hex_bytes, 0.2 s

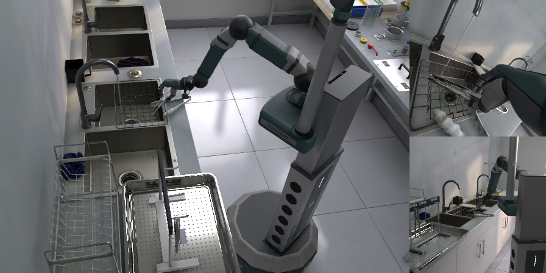R -119 1272 1533, -36 93 4, -80 -33 49, 19, tips 15 27 125, 24 60 126, 7 62 126. Base. Camera 1376, 5 71 70, 100 -7 0

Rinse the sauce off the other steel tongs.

7FF8067F9800800800F598008008008008008008008008009C081392F
